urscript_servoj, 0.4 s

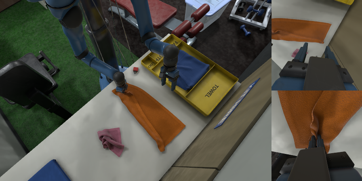R joints -11 -20 111 0 -91 -18, 305 -171 19, 0 0 -100, 48 -88 0, 9. L joints -22 30 101 7 -108 116, 589 -24 305, 31 -26 -92, 95 4 31, 61. Torso joints 762. Base. Camera 783 -437 1206, -31 26 -91, 70 71 -4
servoj([-0.1863, -0.3485, 1.9391, 0.0047, -1.5885, -0.3121]) # right
rq_move(232) # right
servoj([-0.3921, 0.5225, 1.7584, 0.1280, -1.8844, 2.0231]) # left
rq_move(90) # left
set_torso([0.762])
set_base([0.000, 0.000, 0.0000])

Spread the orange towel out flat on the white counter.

servoj([-0.1559, -0.3567, 2.0102, 0.0006, -1.6561, -0.3435]) # right
rq_move(240) # right
servoj([-0.3916, 0.5218, 1.7609, 0.1285, -1.8857, 2.0230]) # left
set_base([0.000, 0.000, -0.0001])
